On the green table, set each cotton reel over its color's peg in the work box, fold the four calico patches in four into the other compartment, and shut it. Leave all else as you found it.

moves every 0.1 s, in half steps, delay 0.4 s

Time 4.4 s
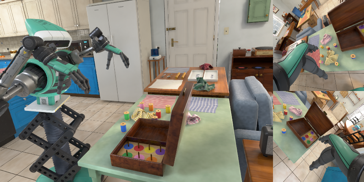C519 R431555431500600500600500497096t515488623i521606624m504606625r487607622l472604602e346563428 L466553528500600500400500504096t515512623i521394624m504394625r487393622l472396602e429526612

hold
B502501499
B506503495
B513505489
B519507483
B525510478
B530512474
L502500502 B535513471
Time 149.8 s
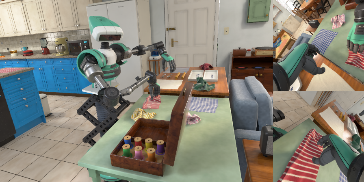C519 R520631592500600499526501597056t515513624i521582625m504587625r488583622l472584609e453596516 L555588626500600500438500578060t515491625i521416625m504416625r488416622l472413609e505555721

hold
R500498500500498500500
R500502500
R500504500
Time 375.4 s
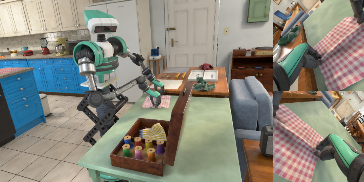C519 R522637569500600500599500484000t514537625i521550625m504549625r487547621l472549609e425603531 L535637618500600500407500538000t515462625i522450626m503450625r487453621l472451610e498576711

R500486500 L504486499
R500472500500502500500 L503470497500502500500
R498462500 L502460498500504500500
R496456501500502500500 L502458498500504500500
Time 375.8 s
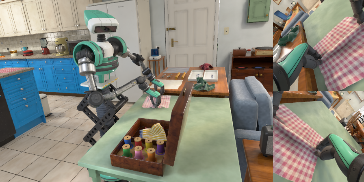C519 R522637569500600500599500483000t514538625i521550625m504549625r487547621l472549609e425603531 L535637618500600500407500538000t515462625i522450626m503450625r487453621l472451610e498576711

R496458501498504500500 L503458497500504498500
R498458500 L503458495500504500500
R500458498500502500500 L503458495500504500500
R499458496500502500500 L505458495500504500500
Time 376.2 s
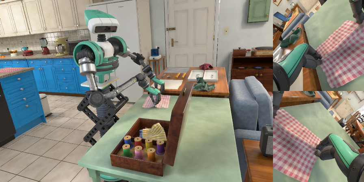C519 R522631569500600500598500483000t514538625i521550625m504549625r487547621l472549609e427603531 L535630617500600500408500540000t515461625i522450626m503450625r487453621l472451610e499574712

R497460497500504500500 L505458493500504500500
R497458497 L506458491500504500500
R497460497500504500500 L506458491500504500500
R499460494 L506458491500504500500
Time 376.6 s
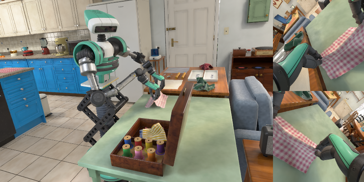C519 R522622569500600500598500480000t514538625i521550625m504549625r487547621l472549609e429602531 L536622617500600500410500543000t514461625i522450626m503450625r487453621l472451610e501572712

R499460494500504502500 L506460491500504500500
R499462494 L508462490500504500500e514488491
R499466494500502500500 L507468492e514488491
R499474496500502500500 L505474493500502500500
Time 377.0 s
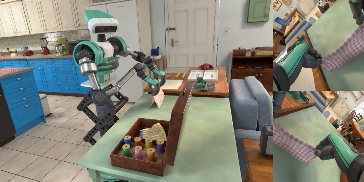C519 R521614568501600500597499478000t514538625i521550625m504549625r487547621l472549609e432601531 L538613615500600500411500545000t514461625i522450626m503449625r487453621l472451610e503570711

R500482498 L503482495
R500488498 L502490498
hold
hold
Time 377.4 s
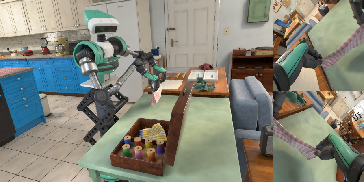C519 R521606567500600500597500476000t514538625i521550625m504549625r487547621l472549609e436600531 L539606613500600500412500547000t514461625i522450626m503449625r487453621l472451610e506568710

hold
hold
hold
hold
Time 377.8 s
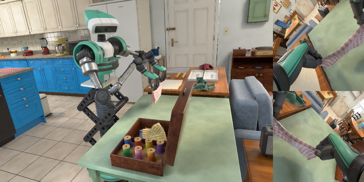C519 R521604567500600500597500476000t514538625i521550625m504549625r487547621l472549609e438600531 L539604612500600500412500548000t514461625i522450626m503449625r487453621l472451610e506567709

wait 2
R513500495500502498500 L513500495
R528500488 L528500488500500498500
R543500481497502497500e521486493 L543498481499500496500
R552498477497500495500 L553498479499502496500
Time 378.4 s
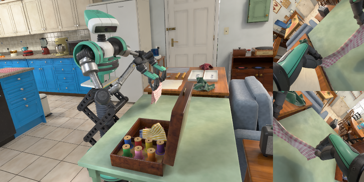C519 R521604567500600500597500476000t514538625i521550625m504549625r487547621l472549609e438600531 L539604612500600500412500548000t514461625i522450626m503449625r487453621l472451610e506567709

R558498475499500494500 L558498475497502495500
R558498475499502494500 L558500475497500495500
R558498475 L559500477497500495500
R558498475499502494500 L559498477497500495500
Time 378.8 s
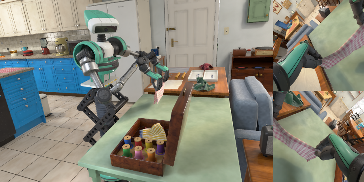C519 R528604564502600499597498474000t514538625i521550625m504549625r487547621l472549609e440598531 L546604610502600500412502548000t514461625i522450626m503449625r487453621l472451610e508568706

R558498475499500494500 L558498475499500494500
R558498475499500494500 L558498475499500494500
R558498473497502495500 L558498475497500495500
R556498474497502495500 L559500477497500495500e516496468
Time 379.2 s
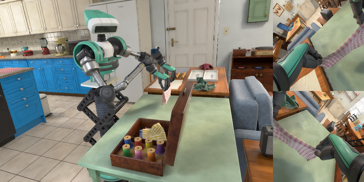C519 R540604559504600498596495474000t514538625i521550625m504549625r487547621l472549609e446595531 L559604605505600498413505548000t514461625i522450626m503449625r487453621l472451610e511570700

R556498476499502494500 L559498477497502495500e515494466
R556500476499502494500 L556500476499502494500e513496465
R551506479498500492500 L550506477497500495500e509500467
R537516482496500493500 L537518484497500495500
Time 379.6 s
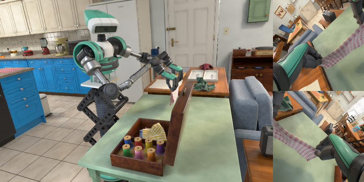C519 R553604553508600496596491473000t514538625i521550625m504549625r487547621l472549609e452592532 L571604599508600497413509548000t514461625i522450626m503449625r487453621l472451610e514571693

R505528497 L506528499
R474536512 L472536512
R455540518 L455540520
R451540519 L451540519
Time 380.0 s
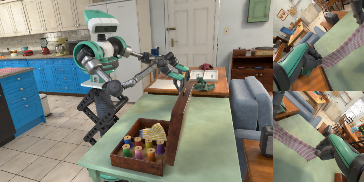C519 R564605548512599495595487472000t514538625i521550625m504549625r487547621l472549609e458588534 L583605595511599495414512549000t514461625i522450626m503449625r487453621l472451610e517570685

R453542518 L453540518
R453542518 L453542518
R453542518 L453542518
R453540518 L453540518
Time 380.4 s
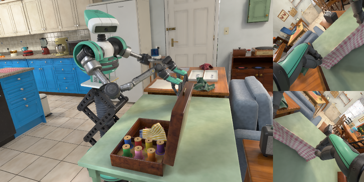C519 R559613550513599494595486472000t514538625i521550625m504549625r487547621l472549609e454592534 L578612597513599495414514549000t514461625i522450626m503449625r487453621l472451610e515573688

R453538518 L451536521
R451534521500500500500e456516493 L449534521502500500500e480504531
R447528521e453514491 L447528521502500498500e480502531
R443522522500500498500e452512494 L443522520500500498500e478502531
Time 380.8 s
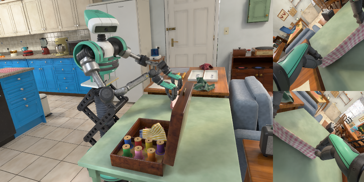C519 R549622554513599494595486472000t514538625i521550625m504549625r487547621l472549609e444598533 L568621600513599495414514549000t514461625i522450626m503449625r487453621l472451610e510576695

R441516523 L441516523e476500534
R441514523500500498500 L442514525500500498500e476498532
R441514523 L441514523e476498532
R441514523500500498500 L441516523e478498529
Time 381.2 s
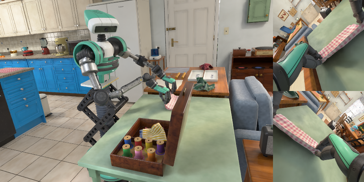C519 R539628558514599494595485472000t514538625i521550625m504549625r487547621l472549609e434601532 L557628605514599495414515549000t514461625i522450626m503449625r487453621l472451610e505578701

R447514521 L445514522500500498500
R453512518 L453512518
R463510516498500500500 L462508514
R474508512 L474506512
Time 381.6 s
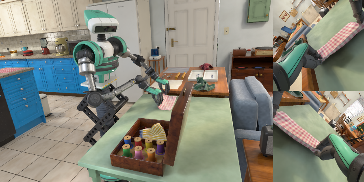C519 R526631563515599494595484472000t514538625i521550625m504549625r487547621l472549609e424603531 L545631610515599494414516549000t514461625i522450626m503449625r487453621l472451610e500578708

R487504505 L487504507
hold
hold
hold
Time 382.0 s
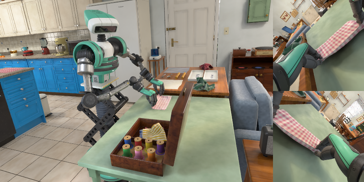C519 R517634567516598493595483473000t514538625i521550625m504549625r487547621l472549609e415604531 L535633613516598494414517549000t514461625i522450626m503449625r487453621l472451610e496577713

R500498500
hold
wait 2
Rt502511496i499494498m500498499r500502500l500502500 Lt502488496i498506498m501501499r500498500l500498500
Rt501502498i500503500m500506500r500509501l499507500 Lt501498498i499497500m501494500r500491501l499494500
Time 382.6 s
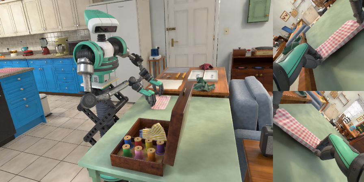C519 R516634567516599493595483473000t514538625i521550625m504549625r487547621l472549609e414604531 L534633614516599494414517549000t514461625i522450626m503449625r487453621l472451610e495577714

Rt501493499i500512500m500513500r500516501l499516500 Lt501508499i499487500m500487500r500487501l499484500
Rt501489500i500516500m500516500r500519501l500518500 Lt501512500i500484500m500487500r500487500l500483500
Rt500489501r500511499l502508500 Lt501512501i500488499m500490500r501492499
Rr500505499l501506500 Lt500506500i500493499r500492500l501494499
hold
Li500499500
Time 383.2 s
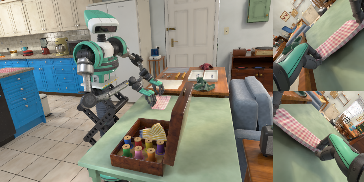C519 R516634567516599493595483473002t515537624i521554626m504556625r487556622l471557609e414604531 L534633614516599494414517549002t514462624i521446627m504443625r487445622l472444610e495577714

Lr500499500
hold
hold
hold
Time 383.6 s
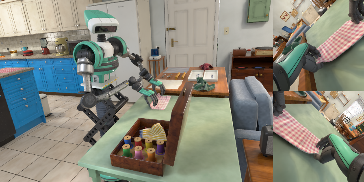C519 R516634567516599493595483473025t515527624i521567626m504567625r487567621l472569610e414604531 L534633614516599494414517549025t515473624i521434625m504433625r487434622l473431609e495577714

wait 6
R494500501503502505500 L494500501503500505500
R489502504507502513500 L487500505505500513500
R481500508508502521500 L481500506509500523500
R477498509510502529500 L477500509512500528500
R476492511512500530500 L475496509513500532500
R477484509512498528500 L477490509511500532500
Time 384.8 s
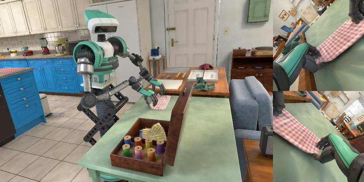C519 R515634567513599495595486472026t515526625i521567626m504567625r487567621l472570610e414604532 L533633614513599495414514549025t515473624i521433625m504433625r487433622l473431609e495577713

R483474508509496525500 L481476506510502527500
R489466504508494519500e530494498 L487466505508504521500
R493464504507492513500 L491464504506504517500
R494466501506494511500 L495466503505502513500
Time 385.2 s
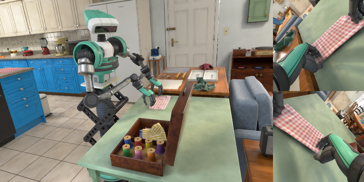C519 R510633570494600502595506471026t515526625i521567626m504567625r487567621l472570610e418605533 L528633616493600503413492549025t515473624i521433625m504433625r487433622l473431609e498576712

R497474503504496509500 L496474501504502509500
R498482502503496505500 L498480500502502508500
R500490500 L498490500
R500496498500500502500
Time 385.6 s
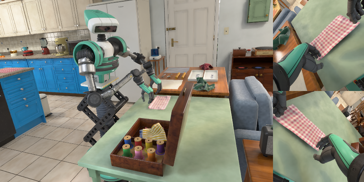C519 R507626571482598507595520476026t515526625i521567626m504567625r487567621l472570610e423604533 L525627617478597509417477550025t515473624i521433625m504433625r487433622l473431609e500574711

hold
R500500500
R500498502500498500500t500498500i500502500m500502500r500502500l500502500 L502498502t500503500i500497500m500497500r500497500l500497500
R505494503502492498500t500493500i500507500m500508500r500508500l500507500 L507490503500502498500t500509500i500491500m500491500r500491500l500491500
